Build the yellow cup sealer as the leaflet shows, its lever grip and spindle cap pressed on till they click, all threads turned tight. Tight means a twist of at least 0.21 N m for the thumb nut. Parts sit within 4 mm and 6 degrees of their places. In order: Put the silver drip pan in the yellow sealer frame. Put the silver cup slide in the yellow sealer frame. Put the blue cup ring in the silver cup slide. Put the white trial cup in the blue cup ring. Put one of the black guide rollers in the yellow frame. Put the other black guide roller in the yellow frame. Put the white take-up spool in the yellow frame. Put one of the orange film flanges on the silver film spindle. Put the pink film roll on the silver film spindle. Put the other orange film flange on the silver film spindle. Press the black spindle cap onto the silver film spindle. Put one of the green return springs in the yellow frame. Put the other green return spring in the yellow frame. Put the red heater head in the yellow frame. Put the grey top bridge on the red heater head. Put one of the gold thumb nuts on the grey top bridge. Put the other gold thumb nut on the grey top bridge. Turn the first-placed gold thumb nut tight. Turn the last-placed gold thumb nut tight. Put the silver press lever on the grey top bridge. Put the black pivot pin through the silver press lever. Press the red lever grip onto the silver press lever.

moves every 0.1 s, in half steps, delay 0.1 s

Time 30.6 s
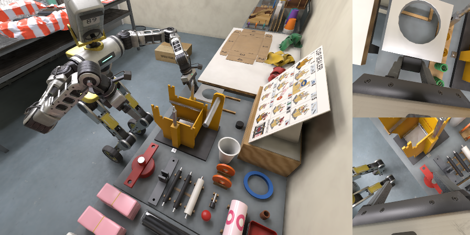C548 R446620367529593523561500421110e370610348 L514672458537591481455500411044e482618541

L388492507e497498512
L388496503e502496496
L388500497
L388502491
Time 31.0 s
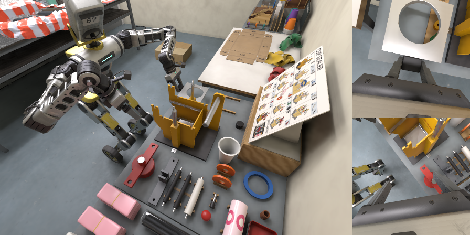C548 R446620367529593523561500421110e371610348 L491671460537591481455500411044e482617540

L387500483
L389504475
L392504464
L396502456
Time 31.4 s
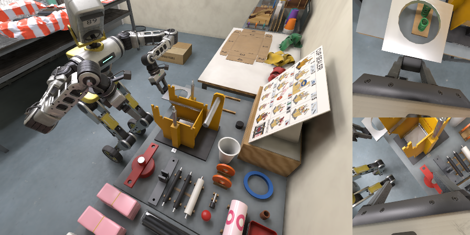C548 R446620367529593523561500421110e371610348 L467672455537591481455500411044e485620523

L402498448
L409490438e482486367
L415484429498502500500e468460367
Re500498500 L427472423e459438380
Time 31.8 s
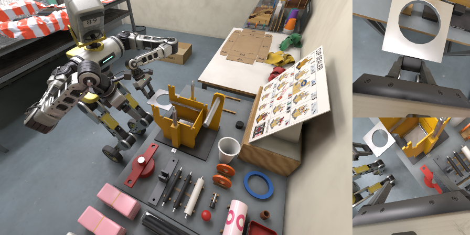C548 R446620367529593523561500421110e370609348 L447671443537591481455500411044e482618495

L439460421e456446400
L455442422e453436422
L467434431e458434444
L486440449e471448469
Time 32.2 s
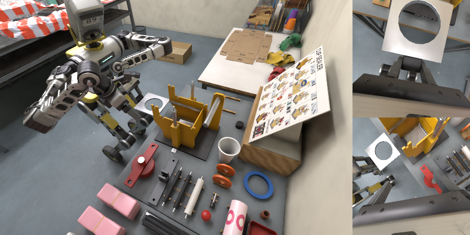C548 R446620367529593523561500421110e371610348 L435662427537591481455500411044e473605477

L499456468
L503478486
L502490494
L502498498500500498500
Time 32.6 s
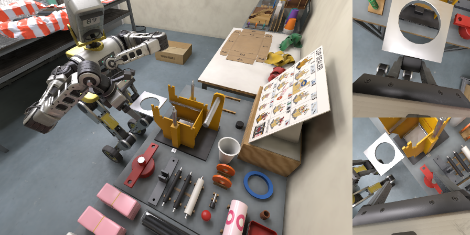C548 R446620367529593523561500421110e370610348 L434654421536591481454499411044e471601476

hold
hold
L500498502
hold
L500498500498500498500
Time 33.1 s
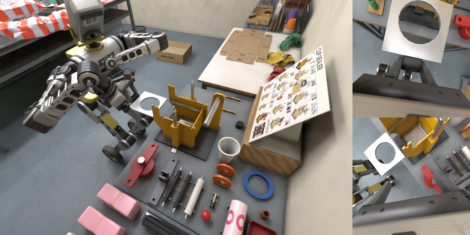C548 R446620367529593523561500421110e370610348 L434654421537591481454500411044e471601476

hold
hold
L506498498500500496500
L510498496
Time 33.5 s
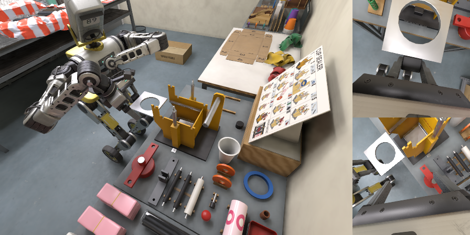C548 R446620367529593523561500421110e370610348 L434654421537591480454500411044e471601476

L514498493500500496500
L514498493
L514498493
L514498493
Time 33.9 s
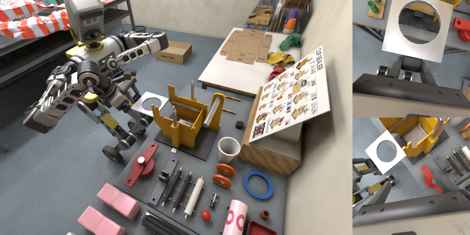C548 R446620367529593523561500421110e370610348 L437654419538590481454501411044e471601476

hold
L502498498
hold
hold
L523498487
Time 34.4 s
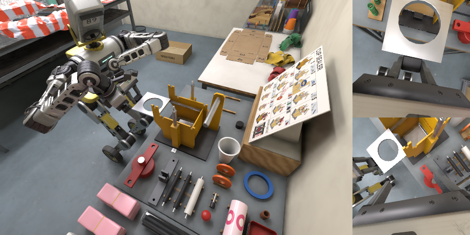C548 R446620367529593523561500421110e370610348 L439655419538590481454500411044e472601477

L549498474
L571498463
L580498459
L586498454
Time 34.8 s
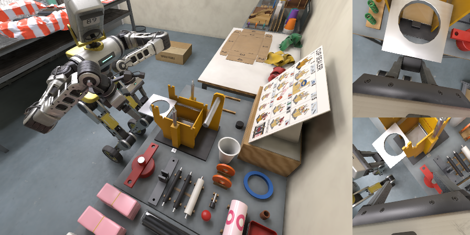C548 R446620367529593523561500421110e370610348 L450655413538590481454500411044e473602479

L588496454e504502506
L586496456
L582496459
L563498467
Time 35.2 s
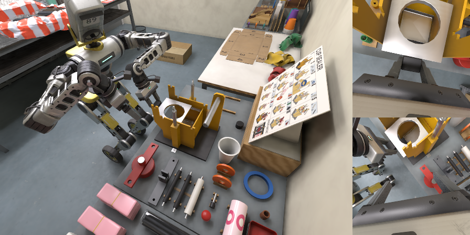C548 R446620367529593523561500421110e370610348 L470655402538591481454501411044e475604481

L543498476
L529498483
L523500487
L514500491
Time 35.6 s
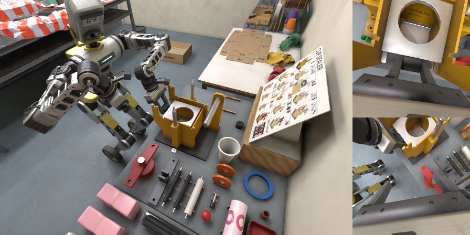C548 R446620367529593523561500421110e370610348 L478655398538590481454500411044e474606479

hold
hold
hold
L502498500500500500518
hold
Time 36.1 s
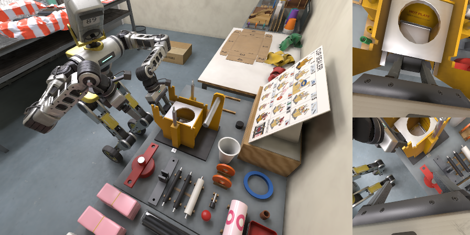C548 R446620367529593523561500421110e370610348 L478655398538591481454500411044e474606479

hold
hold
L494490502
L486470507e498476504
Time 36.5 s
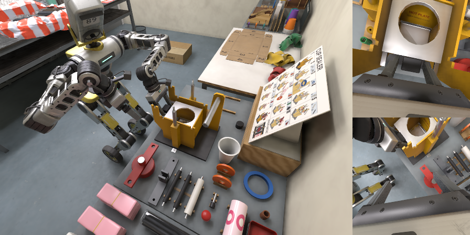C548 R446620367529593523561500421110e370610348 L478654398538590481454501411062e474605479

L478450511498504500500
L473434513496512498500
L473424519496520496500
L473416527496526496500
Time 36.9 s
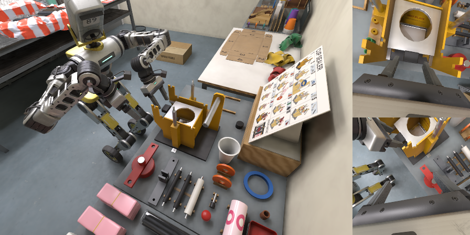C548 R446620367529593523561500421110e370610348 L473641401538589476447499415062e475598483

L484416539494530496500
L496420550494530494500e521468569
L513432560494528494500e521472581
L527442567494526494500e524488589
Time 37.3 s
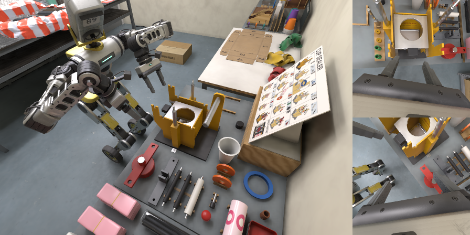C548 R446620367529593523561500421110e370610348 L472624411535586463430498429062e479591497

L539454574494522494494e522502595
L545464576496520494500
L549470576496518494500
L553472578496518494500
